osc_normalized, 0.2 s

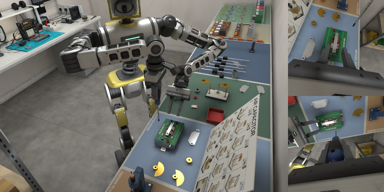R 433 -18 275, 0 0 -100, 71 -71 0, 33. L 405 76 114, 49 -53 -69, -74 -67 0, 35. Base. Camera 1045 -276 772, -76 25 -60, 37 93 -7

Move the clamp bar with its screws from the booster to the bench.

[0.000, 0.000, 0.000, 0.000, 0.000, 0.000, 0.58, 0.000, -0.005, 0.000, 0.000, 0.000, 0.000, 0.36, 0.000, 0.000, 0.000]
